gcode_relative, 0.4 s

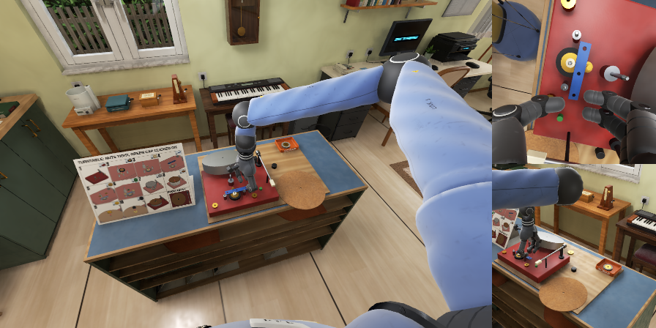R 697 -80 960, 0 0 -100, 94 34 0, 28, tips 0 -26 158, 15 24 160, -15 25 160. Base. Head -7 46. Camera 138 -15 1677, 69 -8 -72, -12 -99 0

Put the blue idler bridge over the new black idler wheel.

G91 G1 X0.1 Y0.2 Z-10.3 A0.0 B0.0 C0.0 S28.3
